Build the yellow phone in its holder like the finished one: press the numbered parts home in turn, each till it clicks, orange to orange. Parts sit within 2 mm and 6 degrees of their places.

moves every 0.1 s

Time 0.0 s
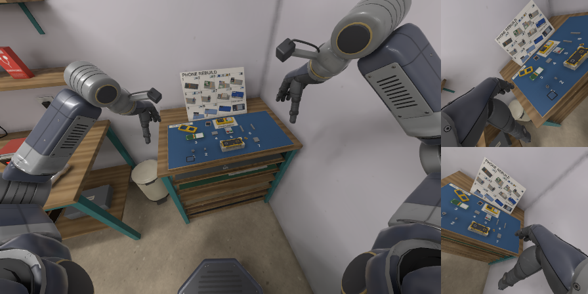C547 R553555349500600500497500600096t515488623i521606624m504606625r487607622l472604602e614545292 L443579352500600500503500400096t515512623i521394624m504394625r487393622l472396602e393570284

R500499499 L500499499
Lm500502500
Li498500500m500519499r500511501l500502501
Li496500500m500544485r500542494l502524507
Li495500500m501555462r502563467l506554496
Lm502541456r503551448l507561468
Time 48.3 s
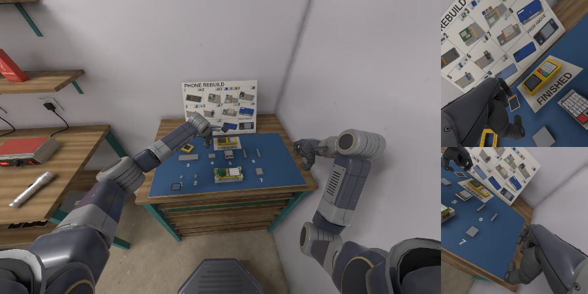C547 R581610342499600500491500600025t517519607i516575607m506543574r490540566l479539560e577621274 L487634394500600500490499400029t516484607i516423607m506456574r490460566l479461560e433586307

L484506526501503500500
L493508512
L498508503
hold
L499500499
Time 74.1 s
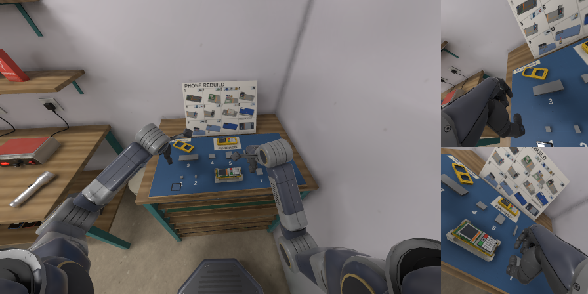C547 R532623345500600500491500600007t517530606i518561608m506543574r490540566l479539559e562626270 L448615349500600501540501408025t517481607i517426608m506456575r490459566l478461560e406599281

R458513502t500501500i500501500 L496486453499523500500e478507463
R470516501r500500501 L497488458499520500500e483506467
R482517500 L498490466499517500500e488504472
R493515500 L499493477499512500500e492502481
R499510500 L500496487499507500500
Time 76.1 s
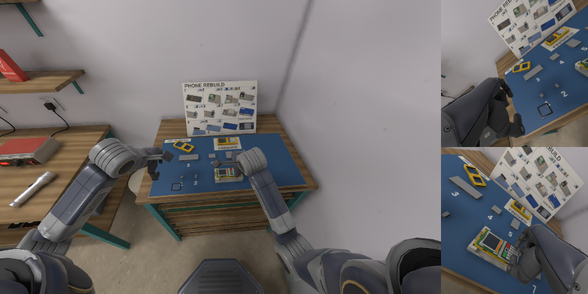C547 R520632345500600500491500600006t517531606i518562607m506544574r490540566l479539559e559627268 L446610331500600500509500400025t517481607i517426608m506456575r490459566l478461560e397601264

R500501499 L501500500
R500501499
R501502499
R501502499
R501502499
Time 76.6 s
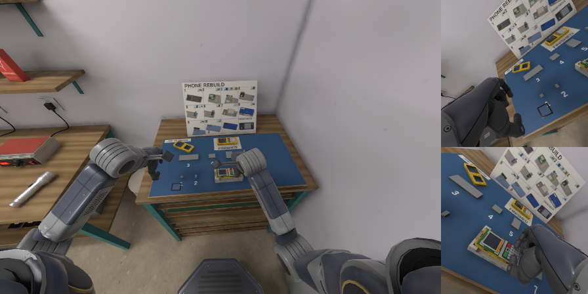C547 R520633345500600500491500600006t517531606i518562607m506544574r490540566l479539559e559627267 L446610331500600500509500400025t517481607i517426608m506456575r490459566l478461560e397601264

R500503499
R500504499
R501507499
R501510499
R501514499
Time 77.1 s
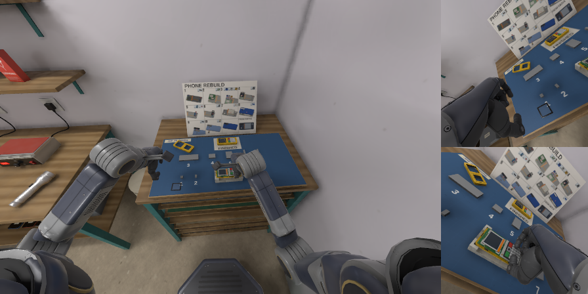C546 R520635346499600501491499600006t517532605i518562606m506544574r490540566l479539559e559627266 L446610331500600500509500400025t517481607i517426608m506456575r490459566l478461560e397602264

R501517499t501501501i500499501r500500499 L500500500
R501520499t501503500i500497500m500500498r500500498l500500499
R501521499t501505500i501495500m500500497r500500497l501500497
R501521498m500500497r500500497
Ri500496501m500500497r500500497l501501497
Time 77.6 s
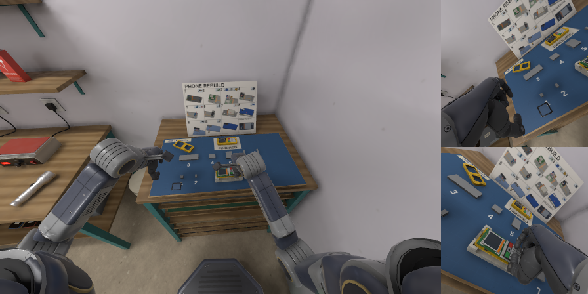C546 R520635347499600503492497600002t517535602i519561604m506544571r490540563l479539557e559628266 L446610331500600500509500400025t517481607i517426608m506456575r490459566l478461560e397602265

Rm500500497r500500497
Rm500500497r500500497l500500498
Rm500500497r500500497l500500498
R500520496
R500521496m500500497r500501497l500501498
R500522496
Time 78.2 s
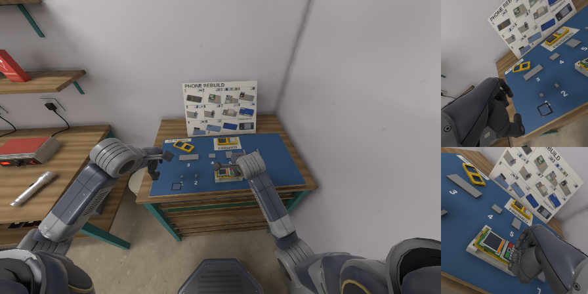C546 R520635347498600503492497600000t517537601i519560603m506544566r491540559l479540553e559628266 L446610331500600500509500400025t517481607i517426608m506456575r490459566l478461560e397602265

Ri500498503m500500497l500501498
Rm500501498r499501499
R501522496l500501499
Rm500501499r499501499
Rt501499504r500502499
R500521496i500499503r500501500 L501501503500499500500t500496500i500504500
R500511495t500495505i499503504m500499502r500500502l500499501 L502503510500496500500t500495500i500505500
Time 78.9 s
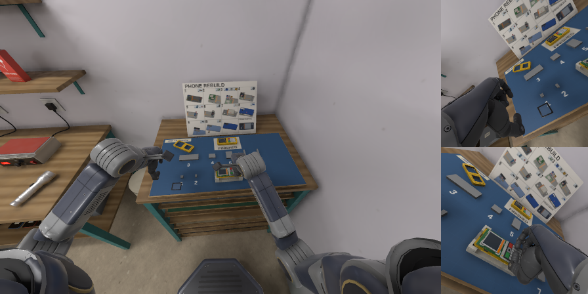C546 R520635347499600503492497600000t517538601i519560603m506545563r490542556l478542551e559628265 L446610332500600500511500401022t517479607i517428608m506456575r490459566l478461560e397602265

R502499495t500489506i498509505m500499506r500498506l501498505 L504506520500491500500i500505500
R508484496t499482505i498514505m500497509l501498507 L505510532500485500500t501497500i501505500
R518470497t499483503i498514503m500499508 L505513540500480500500e516494534
R533469496i499507500m500500506r500500502l500499504 L506514544501477500500t500498500i500503500e520492537
R545478495t499497500r500500502l500500502 L506514545501477500500t500498500e524492537
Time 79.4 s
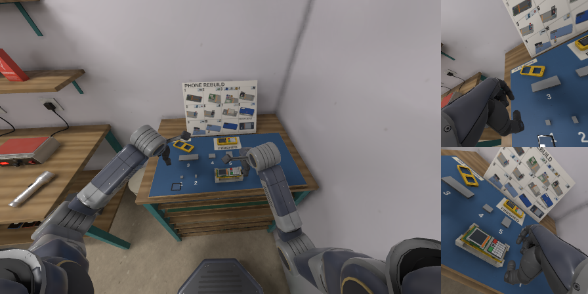C547 R530624345500600500491500600025t517519607i516575608m506543574r490540563l479539559e560626269 L448617352500600500543500410014t517474607i517434608m506456575r490459566l478461560e404599279

R551483495r500500502 L507515545501477500500t500497500i500501500e528491536
R553485496r500500502 L506516546501476500500t500500499i500502499m500500499r500500499l501500499e531489535
R552485496r500500502 L505516546501476501500t500498498i501505498m500500497r500500498l501500498e534487534
R551485496 L505516546501477501500t500500499i500501499m500500499r501500500l501500500e537485533
R550486495 L505515544501478500500t500499501i500498501m500500501r500500501l500500501
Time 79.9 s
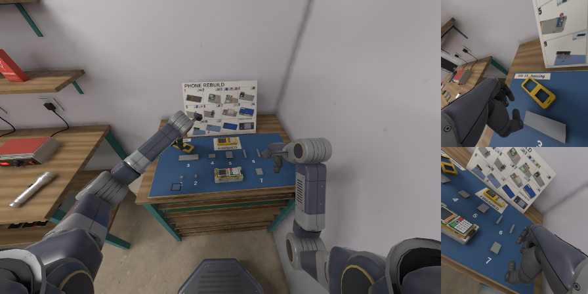C547 R559616343499600500491500600025t516519607i516575607m506543574r490540566l479539559e566625270 L451626377500600499577500437010t517472605i518437607m506457573r490460565l479461559e421593298

R548486495 L505514541501479500500t500500501l500500501
R544487496 L504516532501484500500i500499501
R539489497 L502519521501489500500
R529491497 L500518511501494500500
R518494497 L499513504
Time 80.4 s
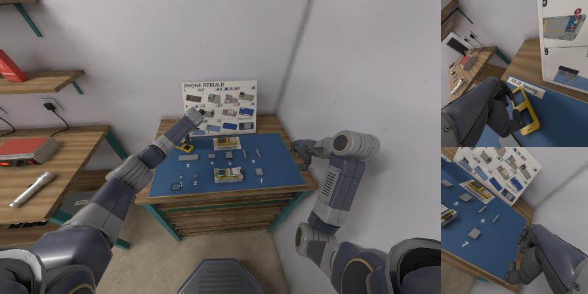C547 R578611342499600500491500600025t516519607i516575607m506543574r490540566l479539559e573622274 L452634390500600499589500455011t517472606i518435608m506457574r490460566l479461560e439586308

R508497498 L499507500
hold
R500499499
hold
L499500499500499500500
hold
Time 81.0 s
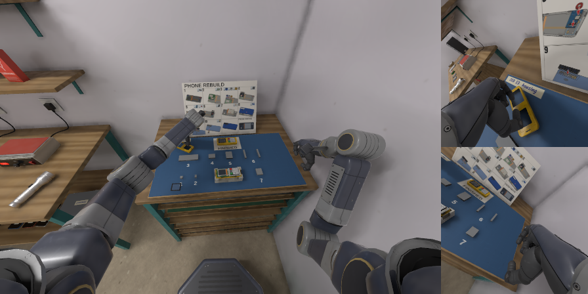C547 R581610341499600500491500600025t516519607i516575607m506543574r490540566l479539559e575622274 L452636390500600500590500456011t517472606i518435608m506457574r490460566l479461560e440587308

L500499498
R499500499
hold
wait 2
R498500499 L499499499
hold
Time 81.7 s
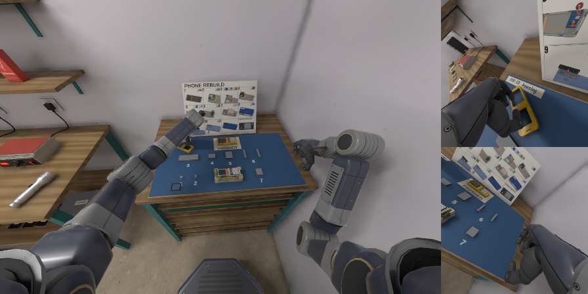C547 R580610341499600500491500600025t516519607i516575607m506543574r490540566l479539559e574622274 L452636390500600500590500456011t517472606i518435608m506457574r490460566l479461560e440587308

R499499499
hold
hold
L499505499
L499510498
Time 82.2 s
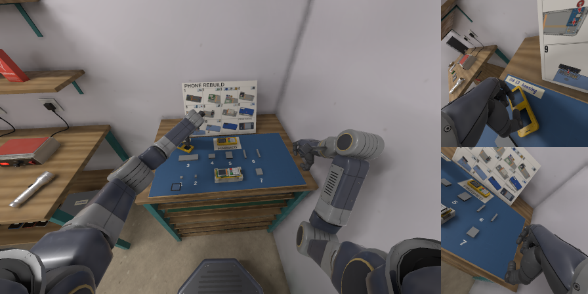C547 R580610341499600500491500600025t516519607i516575607m506543574r490540566l479539559e574622274 L452638390500600500590500456011t517472606i518435608m506457574r490460566l479461560e440587308

L499511498
L499509499500501500500
L500507499
L500505498
L500503499
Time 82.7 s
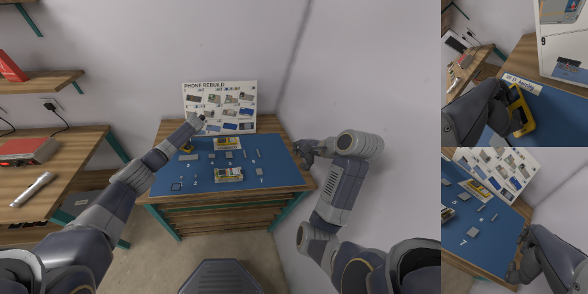C547 R580610341499600500491500600025t516519607i516575607m506543574r490540566l479539559e574622274 L452642390500600500589500455011t517472606i518435608m506457574r490460566l479461560e440589307

hold
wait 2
L499499498t500495500i500505500
hold
Li500505500
Li501505500
